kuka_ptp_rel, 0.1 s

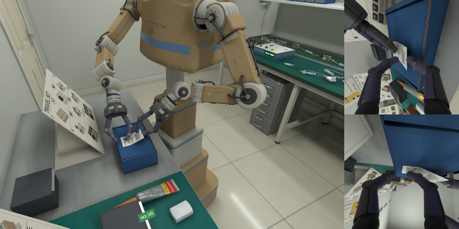R joints 53 -4 -83 61 -28 -18 -41, 424 159 937, 27 69 -67, -95 29 -9, 23, tips 0 -21 146, 0 19 146. L joints 4 45 -68 128 41 -51 21, 347 190 950, 74 -23 -64, -60 19 -77, 16, tips 0 19 146, 0 -14 146. Torso joints 638. Base. Camera 663 783 1480, -52 -64 -56, -77 64 -1

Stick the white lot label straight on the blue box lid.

R: GRIP(29.0)
L: GRIP(16.2)
